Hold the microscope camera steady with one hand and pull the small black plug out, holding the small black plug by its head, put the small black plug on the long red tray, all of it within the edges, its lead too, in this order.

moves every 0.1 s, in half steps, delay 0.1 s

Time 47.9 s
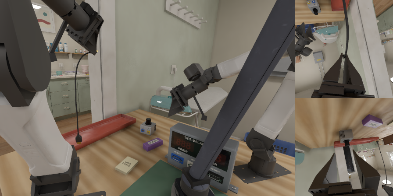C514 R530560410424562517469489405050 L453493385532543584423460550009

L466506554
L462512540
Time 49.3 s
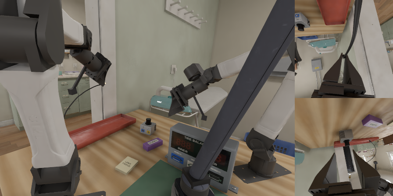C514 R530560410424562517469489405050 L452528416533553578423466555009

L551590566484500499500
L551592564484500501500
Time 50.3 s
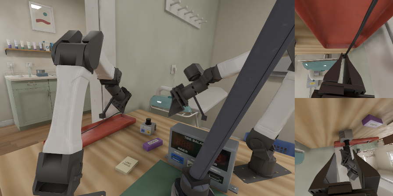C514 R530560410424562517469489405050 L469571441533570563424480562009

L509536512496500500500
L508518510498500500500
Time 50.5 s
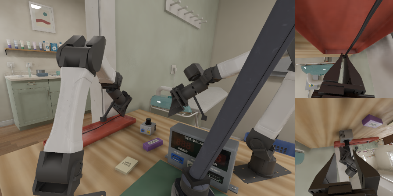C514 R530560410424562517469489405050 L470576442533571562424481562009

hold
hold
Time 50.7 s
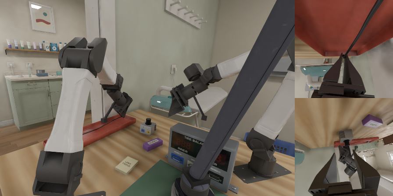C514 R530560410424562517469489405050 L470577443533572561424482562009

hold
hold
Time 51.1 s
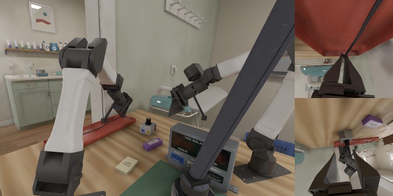C514 R530560410424562517469489405050 L470577443533572561424482562009

L504508506
L506516510
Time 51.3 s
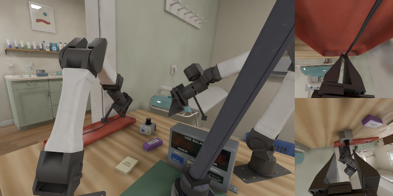C514 R530560410424562517469489405050 L470577443533572561424482562009

L509522512
L509520512500500500510
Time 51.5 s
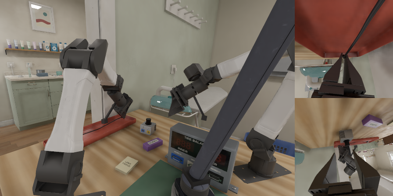C514 R530560410424562517469489405050 L471579444533572561424482562009

L506512510500500500508
hold
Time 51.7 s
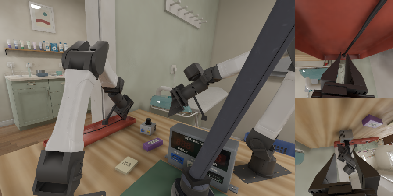C514 R530560410424562517469489405050 L471581444533572561424482563019

hold
hold
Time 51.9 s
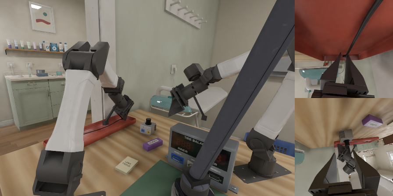C514 R530560410424562517469489405050 L471581444533572561424482563017

hold
hold
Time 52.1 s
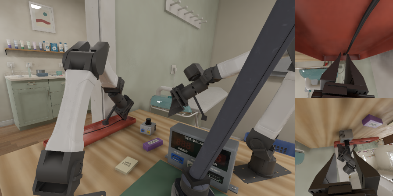C514 R530560410424562517469489405050 L471581444533572561424482563017

L502494506502498500515
L500484506
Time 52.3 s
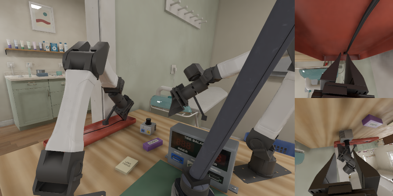C514 R530560410424562517469489405050 L471581444533572561424482563017

L500470502
L500454494
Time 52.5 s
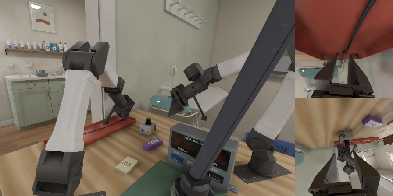C514 R530560410424562517469489405050 L471580445533572561424482562032

L497430484
L497412474
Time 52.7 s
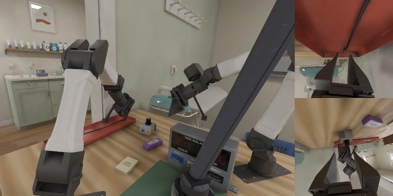C514 R530560410424562517469489405050 L471577444533573561424482562032

L498408466
L498414462
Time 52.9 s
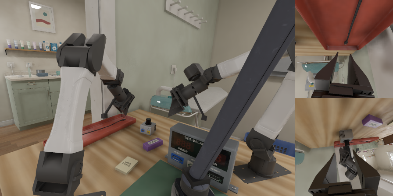C514 R530560410424562518469489405050 L471569441533572561424482562032

L494430464
L494444466
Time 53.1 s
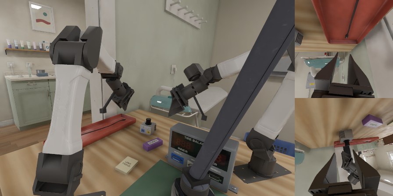C514 R530560410424562517469489405050 L470561437533572561424482562032

L501460474
L499470482
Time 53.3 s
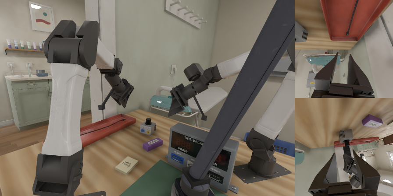C514 R530560410424562518469489405050 L470556434533572561424482562032

L498484490
hold
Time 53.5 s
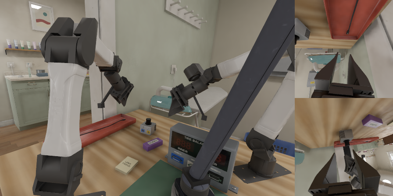C514 R530560410424562518469489405050 L470555433533572561424482562032

hold
hold
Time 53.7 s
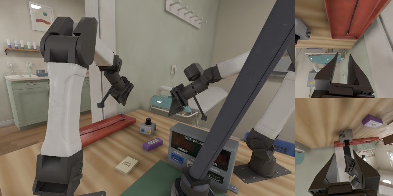C514 R530560410424562518469489405050 L470555433533572561424482562032

hold
hold
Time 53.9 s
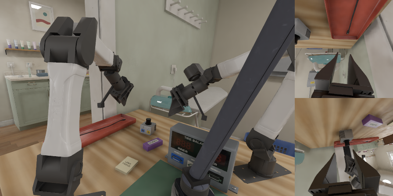C514 R530560410424562518469489405050 L470555433533572561424482562032

hold
hold
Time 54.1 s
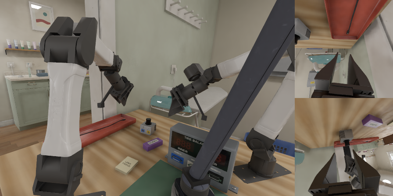C514 R530560410424562518469489405050 L470555433533572561424482562032

hold
hold
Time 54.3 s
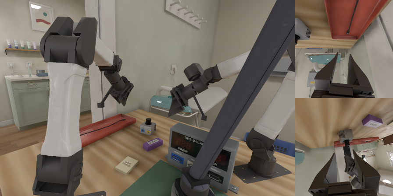C514 R530560410424562518469489405050 L470555433533572561424482562032

done
